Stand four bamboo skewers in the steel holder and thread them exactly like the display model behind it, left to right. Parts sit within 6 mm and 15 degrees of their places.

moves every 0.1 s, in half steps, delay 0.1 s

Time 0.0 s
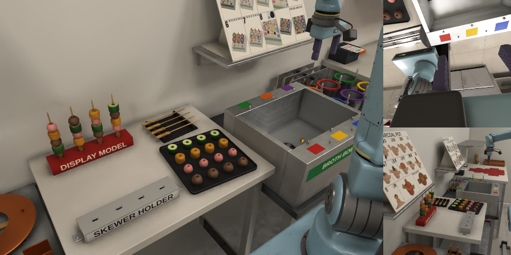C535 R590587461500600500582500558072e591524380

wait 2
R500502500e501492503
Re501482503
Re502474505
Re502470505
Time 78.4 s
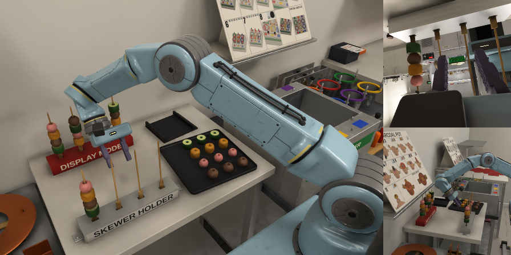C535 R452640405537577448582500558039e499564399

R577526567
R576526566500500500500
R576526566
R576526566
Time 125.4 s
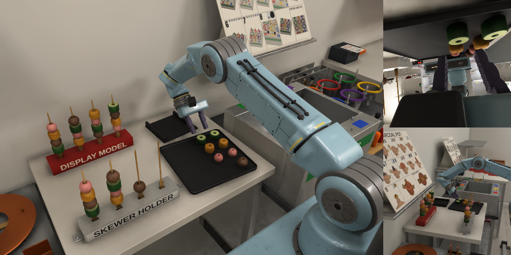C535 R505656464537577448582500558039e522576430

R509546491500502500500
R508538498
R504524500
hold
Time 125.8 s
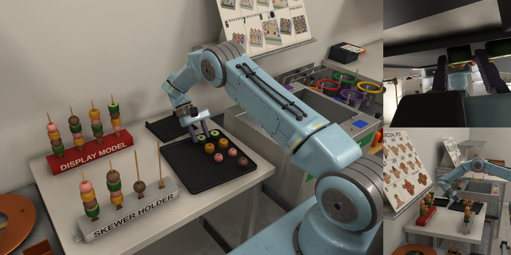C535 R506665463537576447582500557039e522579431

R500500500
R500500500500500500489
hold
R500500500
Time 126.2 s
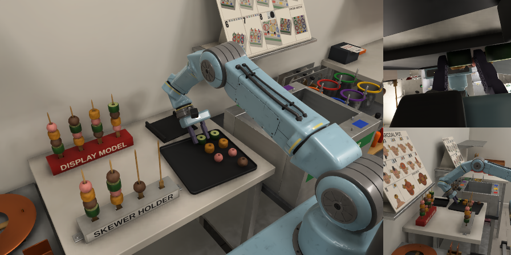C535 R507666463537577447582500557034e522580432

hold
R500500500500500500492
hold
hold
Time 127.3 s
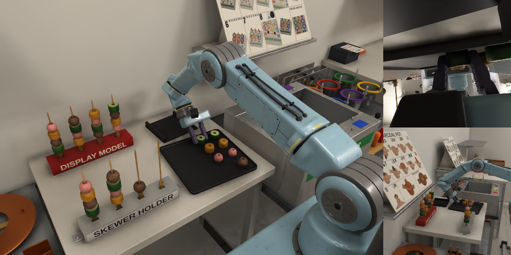C535 R507665463537576447582500557031e522580432

R487428477
R475420457
R465422438500498500500
R459432428
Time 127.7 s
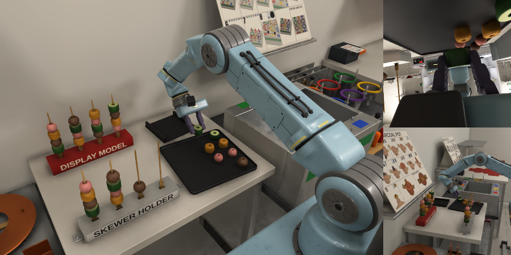C535 R503650457537577448582500557031e522568427

R456438422e480436441
R458440423
R456438422
R457438424
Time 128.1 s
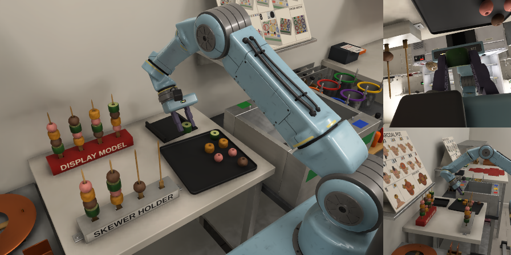C535 R492634438537577448582500558031e518551411

R457438424
R457440424
R455438423
R457440424
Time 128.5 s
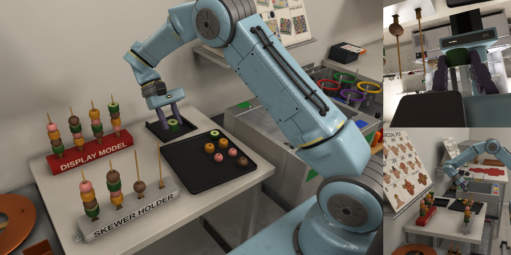C535 R484623423537577448582500557031e517543403

R465450438
R476464455
R487482477
hold
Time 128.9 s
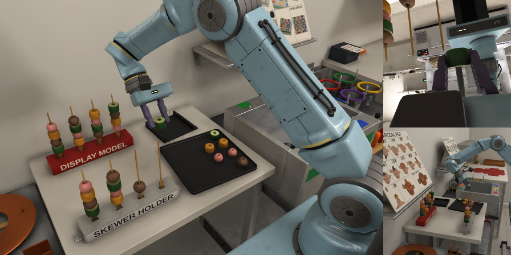C535 R477613411537577448582500558031e517537394

hold
hold
R487500482
R472500460
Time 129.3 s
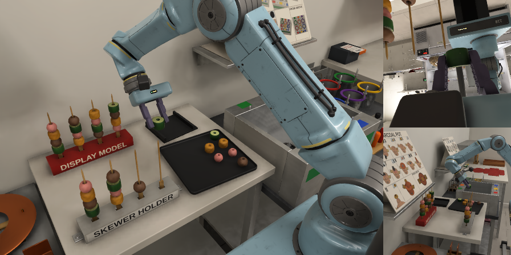C535 R477613411536577447582500557031e517536394

R456500435501500498500
R450502425
R456506435
R469512456
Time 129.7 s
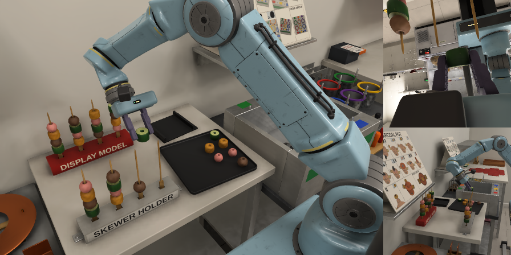C535 R467613395537577448582499558031e512537386

R485520478
R495530493
R500538500
R499548502
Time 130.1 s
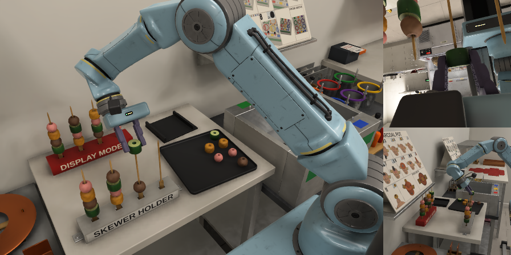C535 R465618392537577448582500557031e510539386

R500562500
R500578500
R500584500e470540504
R499578502
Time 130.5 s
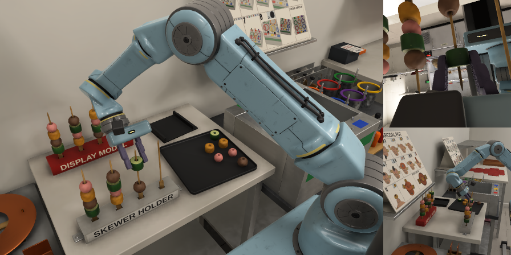C535 R465635393537576447582500558031e503547388

R500558500
R500538500
R500520500
hold
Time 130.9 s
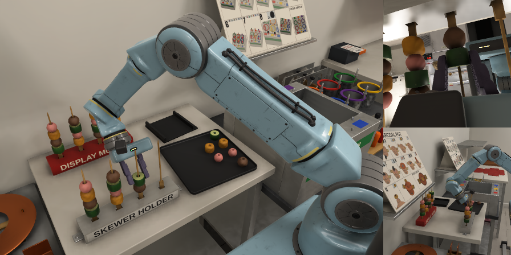C535 R464645393537577448582500558031e500552389

hold
hold
R500500500500500500510
hold
hold
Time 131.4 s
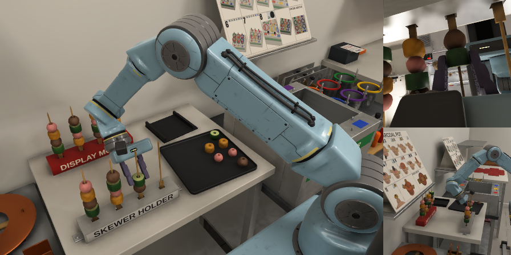C535 R465645393537577448582500558031e500552389

hold
R499500502
R485498515
R472498530
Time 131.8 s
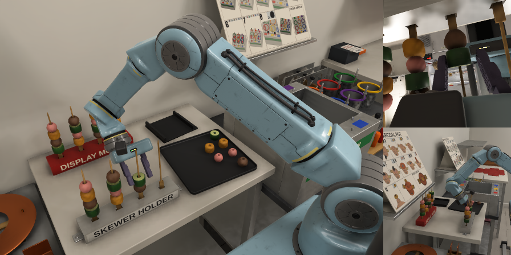C535 R464645393537577448582500558041e500553389

R470502547
R478504557
R507506558
R538508555
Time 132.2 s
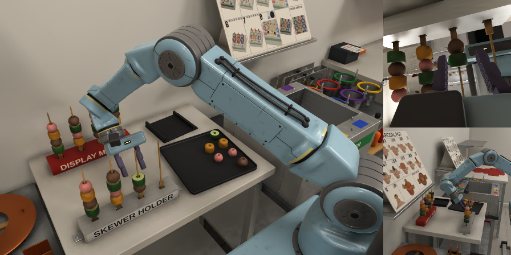C535 R459645402537577448582499558041e498559394

R568508555
R582510558
R587510558
R590512560500500500494
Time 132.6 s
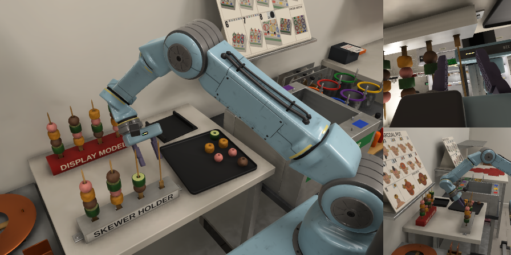C535 R474647416537577448582500558041e506556403

R590514556
R591518554
R591518550
R591518550e531496531
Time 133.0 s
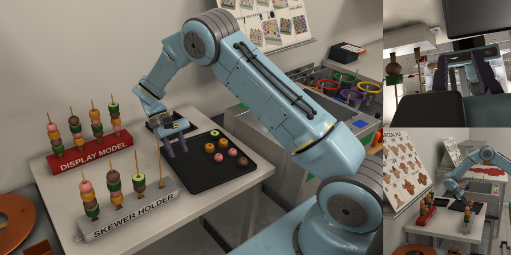C535 R494650428537577447582500557035e514554411

R592520548e531500531
R589522546e533502532
R573518537e528504529
R554512527e523502521
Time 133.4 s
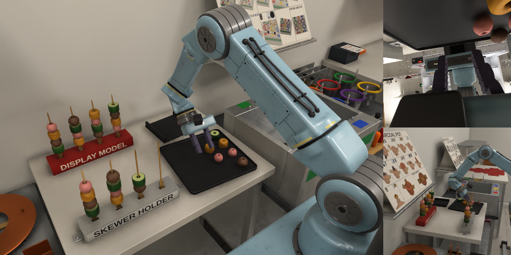C535 R511654437537577447582500557035e520554416

R529506513e512502511
R511502506e504500502
hold
R498500499
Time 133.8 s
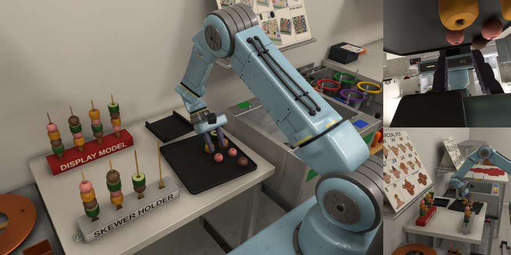C535 R519656441537577448582500558035e523555419

hold
R498500499499500502500
R502510496
R507528492
R509542491
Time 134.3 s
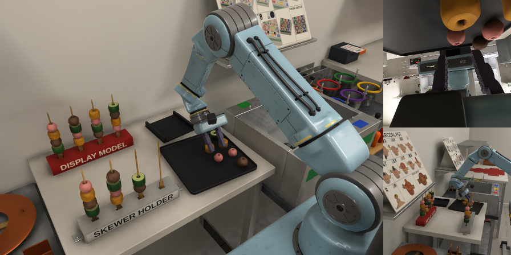C535 R519657441537577447582500558035e522556420

R509544496
R505532498
R502516501
hold
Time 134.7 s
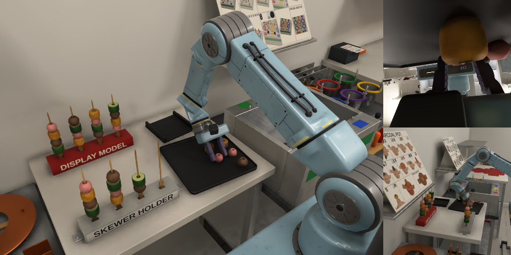C535 R520665440537577447582500558035e521560422

hold
R500500500500500500488
hold
hold
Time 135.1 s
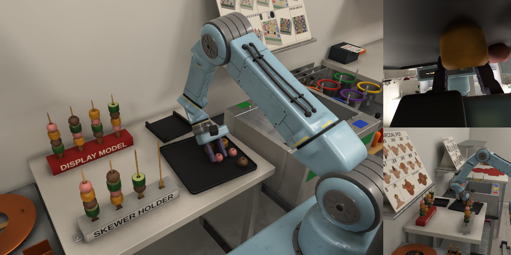C535 R520665440537577447582500558031e521560422

hold
R500498500500500500493
hold
hold
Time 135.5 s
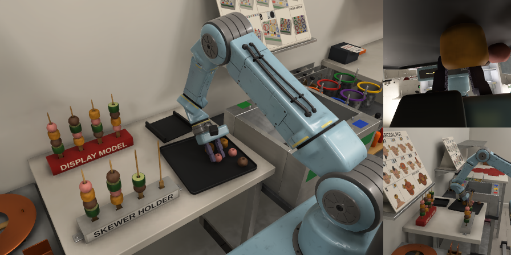C535 R520665440537577447582500558025e522560422

R500500500500500500505
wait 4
R500480500
R498456499
R485432490
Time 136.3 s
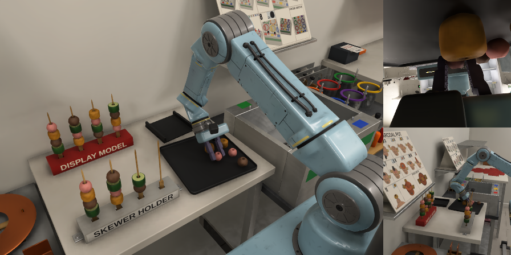C535 R520662440537577447582500558025e522559422

R470422479
R454424468
R441432461
R434436458
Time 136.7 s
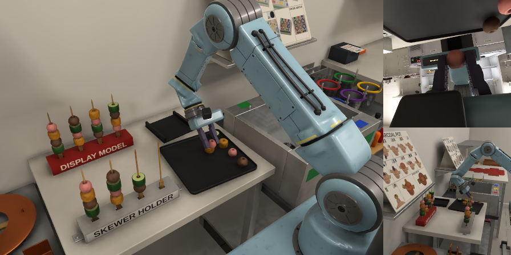C535 R513646435537577448582500557025e523548414

R434438458
R434436458
R436438458
R436438458500500500500
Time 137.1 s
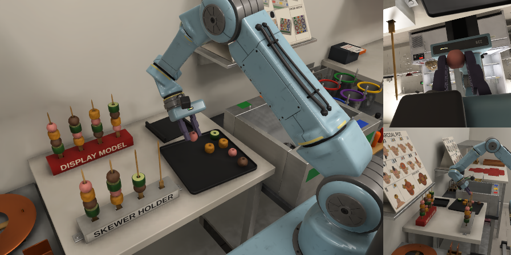C535 R497631424536577447582500557025e520540403

R437438457
R437438457
R438440459
R447452467
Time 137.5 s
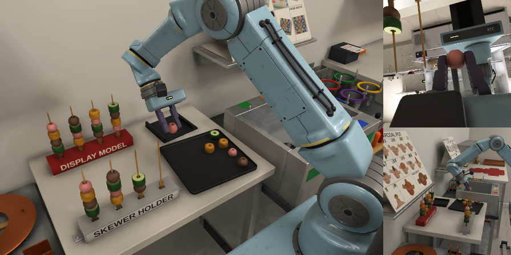C535 R485619416536577448582500558025e519537397

R463464476
R482482488498500499500
hold
hold
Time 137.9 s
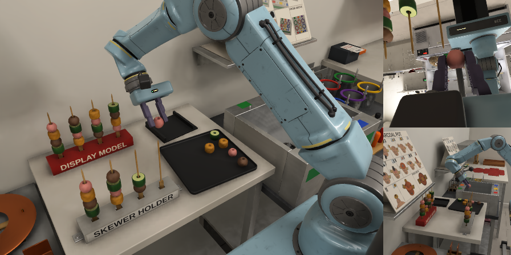C535 R478612411537577447582500558025e517536394

hold
R489500483
R474500463
R459500441e476500464
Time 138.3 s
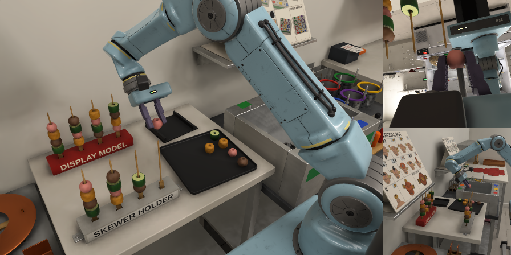C535 R475613408537576447582500558025e516537392

R453500431e475502459
R456502435
R466506450
R480516473500500500500
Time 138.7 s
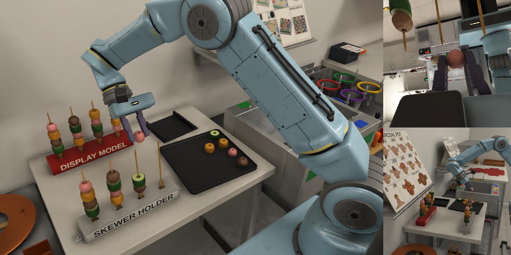C535 R466613394537577447582500558025e511537385

R492526489
R497532496
R500536500
R500548500
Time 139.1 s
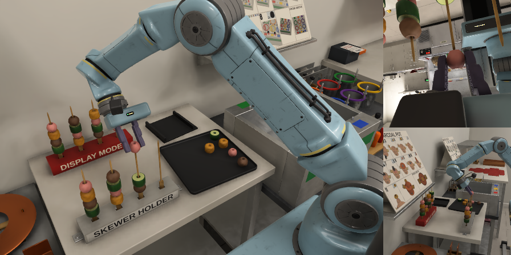C535 R465620393537576447582500558025e508540385

R499562502
R499572502
R499570502
R500554500
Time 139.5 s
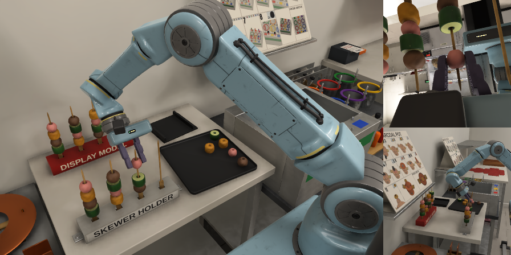C535 R465634393537576447582500558025e504547387

R500534500
R502516501
hold
R500500500
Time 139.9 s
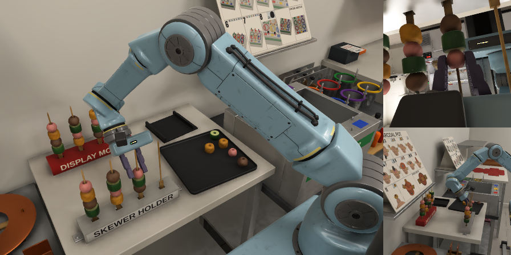C535 R465639393537577447582500558025e502549388

hold
hold
hold
R500500500500500500510
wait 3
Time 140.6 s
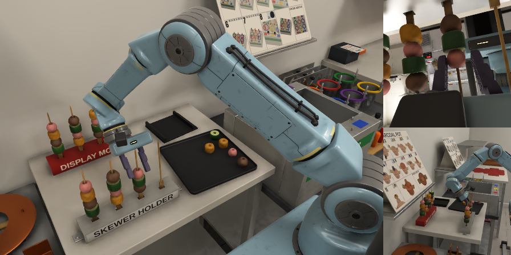C535 R465639393537577448582500558035e502549388

R493500508
R479498523
R469500540500500500504
R469504556
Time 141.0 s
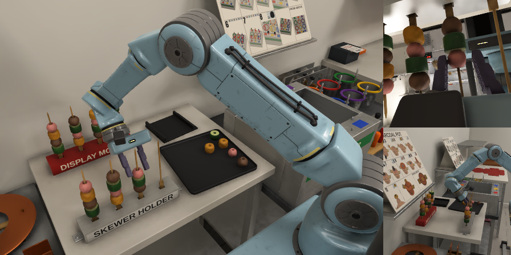C535 R462639396537577448582500558035e501553390

R492508566
R524514565
R554520564
R570522563
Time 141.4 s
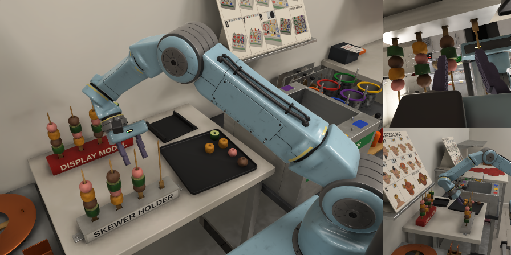C535 R462640408537577448582500558039e501558397

R578524570
R580524571
R578524570
R577524567
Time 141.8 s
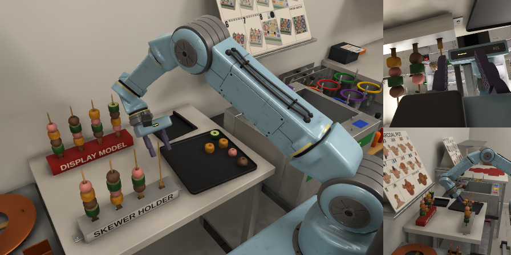C535 R478646423537577448582500558039e507557406

R577524567
R578524570e527512538
R578524570
R576524569
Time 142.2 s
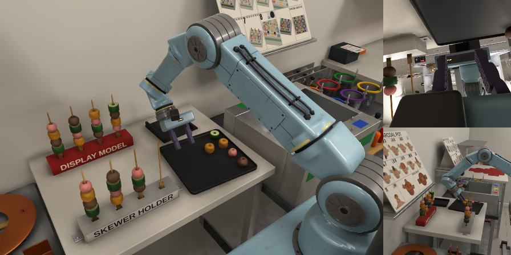C535 R495651438537576447582500558039e514559415

R569522562
R556518548
R534510530502500501500
R516504513
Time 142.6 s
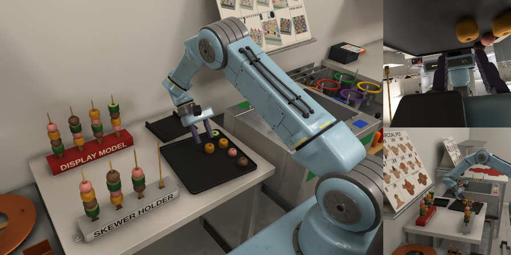C535 R510656452537576447582500558039e521564424

hold
R498500499
hold
hold
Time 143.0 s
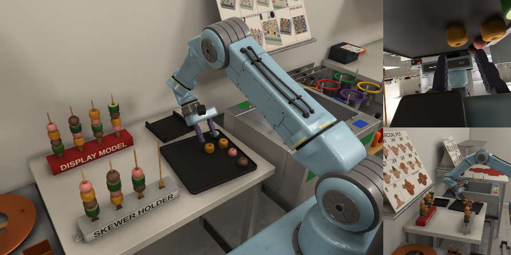C535 R512656453537577448582500558039e521563424

R504520493
R508538489
R509544491
R508540498
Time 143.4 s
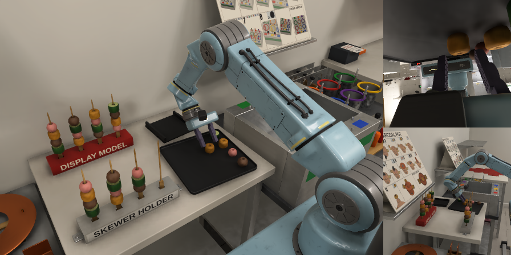C535 R513662451537577448582500558039e521566425

R504524500
hold
hold
R500500500500500500490
hold
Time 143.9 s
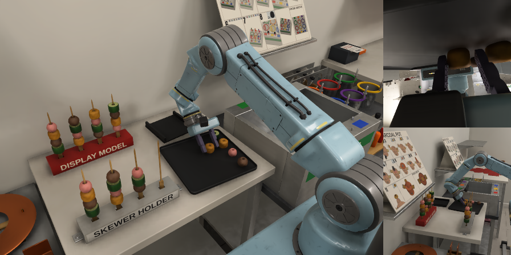C535 R513665451537577448582500558039e520568426

hold
hold
hold
hold
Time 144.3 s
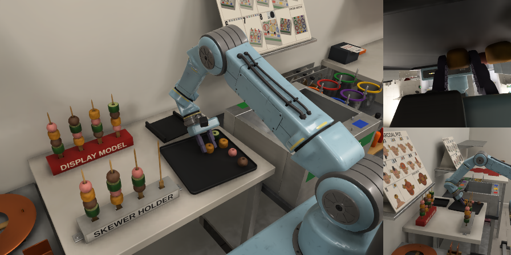C535 R514665451537577448582500558030e520568426

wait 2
R500478500
R496452498
R485430485
R473422470
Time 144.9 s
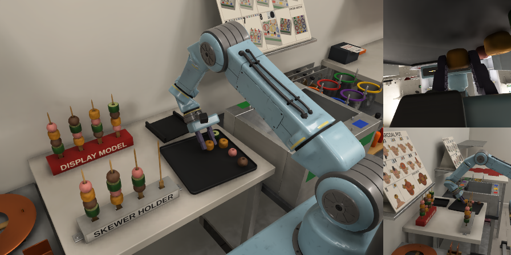C535 R513659451537577448582500558030e521562423

R459424453
R451432444
R445436438498500499500
R446438441
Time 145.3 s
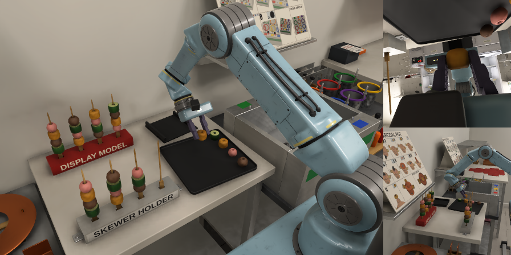C535 R505644442537577448582500558030e520553415

R446436441
R446438441
R447438439
R447438439
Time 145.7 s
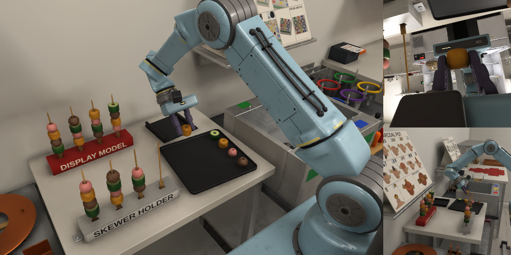C535 R492629427537577448582500558030e518542403

R446438441
R448442445
R458452452e490484465
R469464465
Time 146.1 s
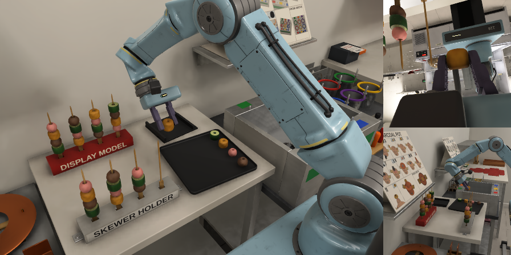C535 R481617416537577448582500558030e517538396

R483482482
R494494494
hold
hold
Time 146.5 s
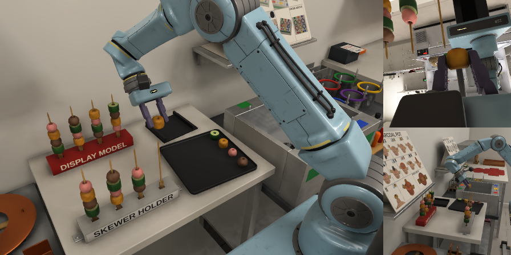C535 R477612411537577447582500558030e516537392

R487500482
R471500461
R455502439
R449504431
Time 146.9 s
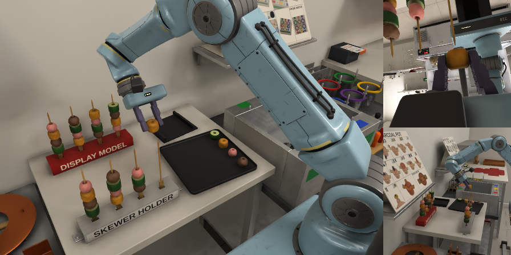C535 R473612405537577447582500558030e515537390

R455506439
R467510455
R484520480
R495528493
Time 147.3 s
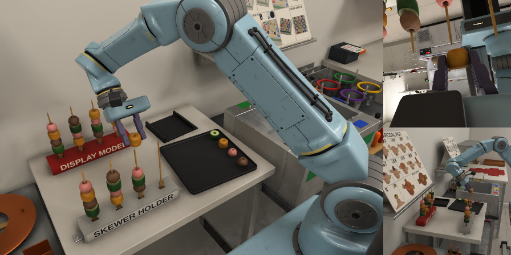C535 R464615393537577448582500558030e509539385

R500536500
R501542498
R502554496
R502558496
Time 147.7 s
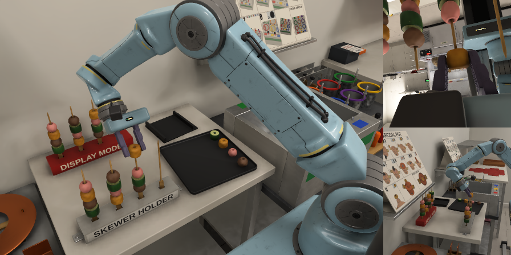C535 R464625393537577447582500558030e506542385

R501550498
R500536500
R500518500
hold
